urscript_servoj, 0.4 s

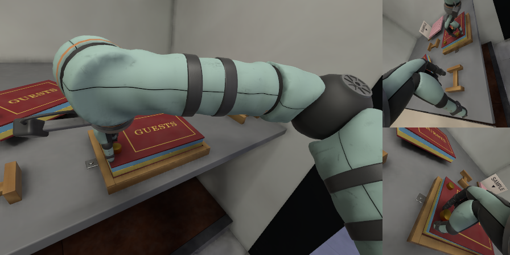R joints 130 48 -79 103 108 -103 117, 581 -4 73, 0 0 -100, 100 0 0, 17, tips 13 19 104, 13 61 106, 5 36 58. L joints 124 111 -61 121 149 -92 35, 449 274 173, 0 0 -100, -77 64 0, 53, tips 13 6 105, 13 -85 105, 5 -36 63. Torso joints 71. Base. Head -22 12. Camera 292 -32 321, 75 -37 -55, -34 -93 15
servoj([2.2730, 0.8352, -1.3792, 1.7938, 1.8843, -1.8051, 2.0442]) # right
rq_move(201) # right
set_thumb([0.013, 0.019, 0.104]) # right
set_index([0.013, 0.061, 0.106]) # right
set_middle([0.005, 0.036, 0.058]) # right
servoj([2.1620, 1.9305, -1.0609, 2.1083, 2.5956, -1.6029, 0.6052]) # left
rq_move(86) # left
set_thumb([0.013, 0.006, 0.105]) # left
set_index([0.013, -0.085, 0.105]) # left
set_middle([0.005, -0.036, 0.063]) # left
set_torso([0.071])
set_base([0.000, 0.000, 0.0000])
set_head([-0.3813, 0.2105])

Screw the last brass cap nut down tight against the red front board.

servoj([2.2753, 0.9039, -1.3795, 1.8810, 1.8992, -1.8079, 2.0657]) # right
rq_move(202) # right
set_thumb([0.013, 0.018, 0.105]) # right
set_index([0.012, 0.059, 0.105]) # right
set_middle([0.005, 0.036, 0.061]) # right
servoj([2.1623, 1.9352, -1.0607, 2.1098, 2.5980, -1.6021, 0.6017]) # left
rq_move(85) # left
set_middle([0.005, -0.037, 0.062]) # left
